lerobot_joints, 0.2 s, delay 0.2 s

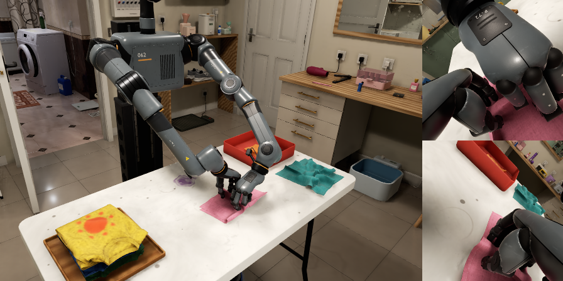R joints 82 16 -132 53 11 34 67, 565 68 17, 6 1 -100, -15 99 0, 28, tips 17 24 124, 26 69 124, 6 69 124, -13 40 67. L joints 66 19 -117 20 -6 54 79, 647 72 17, -4 -1 -100, -15 99 0, 27, tips 17 -25 123, 26 -70 125, 6 -69 124, -13 -40 67. Torso joints 671. Base. Camera 1367 -593 735, -73 53 -43, 57 82 4
{"right_j1.pos": 82.0, "right_j2.pos": 15.8, "right_j3.pos": -132.1, "right_j4.pos": 53.0, "right_j5.pos": 11.0, "right_j6.pos": 34.0, "right_j7.pos": 66.5, "right_grip.pos": 29, "right_thumb_x.pos": 16.8, "right_thumb_y.pos": 24.2, "right_thumb_z.pos": 123.8, "right_index_x.pos": 25.5, "right_index_y.pos": 68.7, "right_index_z.pos": 124.3, "right_middle_x.pos": 5.6, "right_middle_y.pos": 68.8, "right_middle_z.pos": 124.3, "right_ring_x.pos": -13.1, "right_ring_y.pos": 40.1, "right_ring_z.pos": 66.9, "left_j1.pos": 66.2, "left_j2.pos": 19.1, "left_j3.pos": -116.7, "left_j4.pos": 20.4, "left_j5.pos": -6.1, "left_j6.pos": 54.3, "left_j7.pos": 79.4, "left_grip.pos": 28, "left_thumb_x.pos": 16.6, "left_thumb_y.pos": -25.4, "left_thumb_z.pos": 123.5, "left_index_x.pos": 25.6, "left_index_y.pos": -69.5, "left_index_z.pos": 125.0, "left_middle_x.pos": 5.6, "left_middle_y.pos": -68.8, "left_middle_z.pos": 124.5, "left_ring_x.pos": -13.1, "left_ring_y.pos": -40.0, "left_ring_z.pos": 66.7, "t1.pos": 671.4, "forward.pos": 0.0, "left.pos": 0.0, "turn_left.pos": 0.0}

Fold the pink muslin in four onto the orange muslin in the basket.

{"right_j1.pos": 81.2, "right_j2.pos": 15.7, "right_j3.pos": -131.8, "right_j4.pos": 52.3, "right_j5.pos": 11.2, "right_j6.pos": 34.6, "right_j7.pos": 65.8, "right_grip.pos": 0, "right_thumb_x.pos": 18.6, "right_thumb_y.pos": 48.0, "right_thumb_z.pos": 117.3, "right_index_x.pos": 24.4, "right_index_y.pos": 57.8, "right_index_z.pos": 122.3, "right_middle_x.pos": 5.6, "right_middle_y.pos": 58.3, "right_middle_z.pos": 121.4, "right_ring_x.pos": -13.1, "right_ring_y.pos": 40.1, "right_ring_z.pos": 63.9, "left_j1.pos": 65.6, "left_j2.pos": 18.6, "left_j3.pos": -116.5, "left_j4.pos": 19.2, "left_j5.pos": -5.5, "left_j6.pos": 54.9, "left_j7.pos": 78.8, "left_grip.pos": 0, "left_thumb_x.pos": 18.7, "left_thumb_y.pos": -48.0, "left_thumb_z.pos": 117.2, "left_index_x.pos": 24.5, "left_index_y.pos": -58.9, "left_index_z.pos": 121.8, "left_middle_x.pos": 5.6, "left_middle_y.pos": -59.5, "left_middle_z.pos": 121.2, "left_ring_x.pos": -13.1, "left_ring_y.pos": -40.1, "left_ring_z.pos": 61.3, "t1.pos": 671.0, "forward.pos": 0.1, "left.pos": 0.0, "turn_left.pos": 0.0}
